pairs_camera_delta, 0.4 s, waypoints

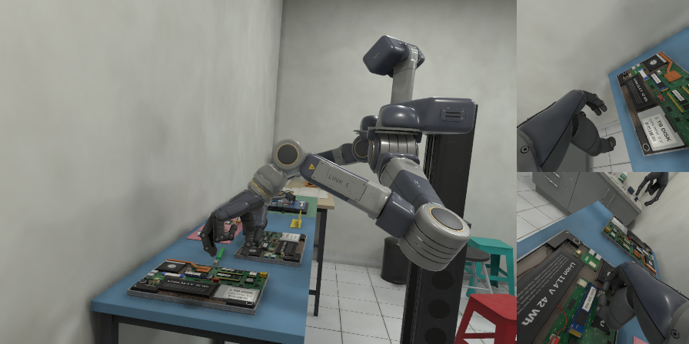R -1 255 1198, -7 99 11, -20 9 -97, 0, tips 18 37 105, 19 59 108, 7 44 66, -10 42 59, -21 40 54. L -63 166 748, -6 99 11, 100 6 3, 52, tips 15 -13 124, 24 -80 125, 7 -80 125, -10 -40 66, -22 -39 60. Base. Camera 404, 7 -99 -11

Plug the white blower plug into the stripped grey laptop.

R: position x=+0 y=+1 z=+0 thumb thumb_x=+1 thumb_y=+1 thumb_z=-1 index index_x=+1 index_y=-1 index_z=-2 middle middle_x=+0 middle_y=+0 middle_z=+0 ring ring_x=-1 ring_y=+0 ring_z=+0 little little_x=+0 little_y=+0 little_z=+0 | L: position x=+0 y=+0 z=+0 grip=+1 thumb thumb_x=+0 thumb_y=+1 thumb_z=+0 ring ring_x=+0 ring_y=+0 ring_z=+0 little little_x=+0 little_y=-1 little_z=+0 | base forward=+0 left=+0 turn_left=+0.0
